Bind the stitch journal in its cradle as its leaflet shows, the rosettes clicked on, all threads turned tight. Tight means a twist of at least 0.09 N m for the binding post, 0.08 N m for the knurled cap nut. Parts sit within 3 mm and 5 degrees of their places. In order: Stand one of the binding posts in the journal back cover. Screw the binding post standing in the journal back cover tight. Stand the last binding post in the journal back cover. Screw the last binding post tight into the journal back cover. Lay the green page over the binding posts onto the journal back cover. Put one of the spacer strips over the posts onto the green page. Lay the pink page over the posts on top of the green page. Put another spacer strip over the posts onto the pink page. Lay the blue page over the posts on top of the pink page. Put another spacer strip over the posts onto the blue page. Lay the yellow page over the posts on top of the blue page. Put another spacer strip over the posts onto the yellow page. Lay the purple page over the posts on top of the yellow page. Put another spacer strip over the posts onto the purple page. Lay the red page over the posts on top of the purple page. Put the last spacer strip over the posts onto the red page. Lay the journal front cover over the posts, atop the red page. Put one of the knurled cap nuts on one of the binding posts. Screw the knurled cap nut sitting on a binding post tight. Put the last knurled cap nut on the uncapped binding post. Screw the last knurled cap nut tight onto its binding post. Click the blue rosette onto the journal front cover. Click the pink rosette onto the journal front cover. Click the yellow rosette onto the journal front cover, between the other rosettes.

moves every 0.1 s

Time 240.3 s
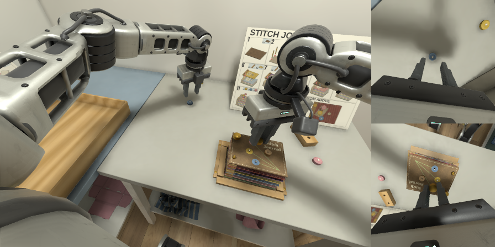C546 R540584313500600499404500472019e597536267 L503600387493598516590500544038e453531332 E525546

R462511496500461501500
R470509496500469500500
R479506497500480500500
R488503499500488500500
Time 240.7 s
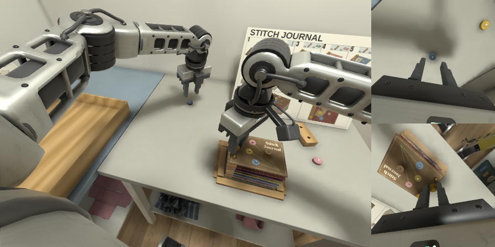C546 R528587311500600499423500437019e589538273 L503600387493598516590499544038e453531332 E525546

R495501500
hold
R500500500500500500500
hold
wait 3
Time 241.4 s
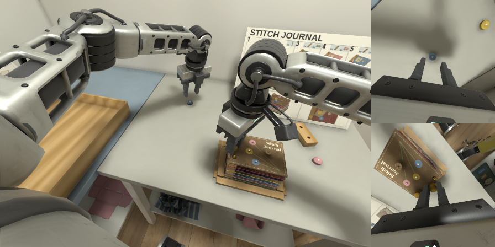C546 R528588311500600499425500434019e588538273 L503600387493598516590499544038e453531332 E525546

R502500495
R503501491501500501500
R503503490
R502504492500500500500
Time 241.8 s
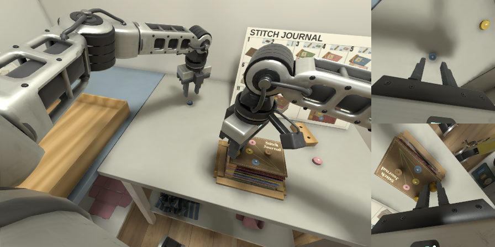C546 R529588308499600500425500434019e591539272 L503600387493598516590499544038e453531332 E525546

R500505496
R500505499
R500504500
R500503500
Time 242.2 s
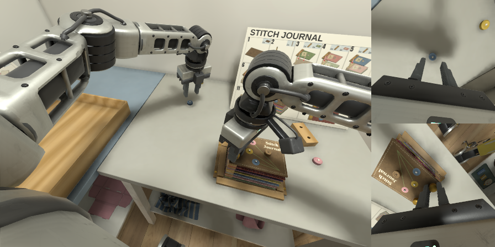C546 R529590307500600500425500434019e591540271 L503600387493598516590499544038e453531332 E525546

hold
R500501500
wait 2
R500501500500513500500
R500501500500527500500
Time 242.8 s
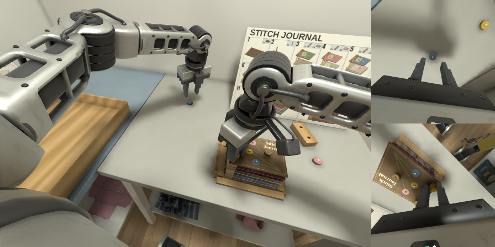C546 R529590307500600500417500445019e591540271 L503600387493598516590499544038e453532332 E525546

R500501500500540500500
R500501500500550500500
R500501500500555500500
R500501500500556500500
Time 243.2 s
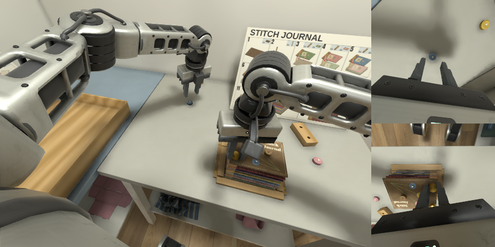C546 R529590307500600500401500515019e591541271 L503600387493598516590499544038e453532332 E525546

R500501500500556500500
R501501500500556500500
R501501500500556500500
R500501500500556500500
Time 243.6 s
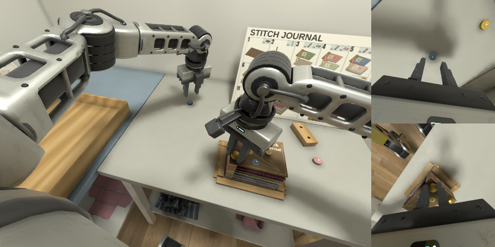C546 R529590307500600500445500583019e591542271 L503600387493598516590499544038e453531332 E525546

R500501500500556499500
R501501500500556499500
R501501500500556500500
R501501500500555500500
